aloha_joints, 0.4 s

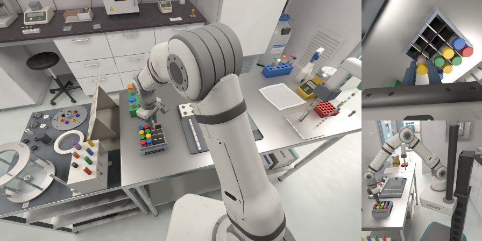R joints -47 34 101 0 45 -25, 428 401 100, 0 0 -100, -96 29 0, 21. Torso joints 554. Base. Head 13 51. Camera -2 167 700, 61 14 -78, 22 -97 0
[-0.828, 0.588, 1.759, -0.001, 0.793, -0.442, 0.19, 0.554, 0.000, 0.000, 0.000, 0.227, 0.890]

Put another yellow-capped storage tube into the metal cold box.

[-0.827, 0.627, 1.772, -0.001, 0.740, -0.444, 0.15, 0.554, 0.000, 0.000, 0.000, 0.227, 0.890]
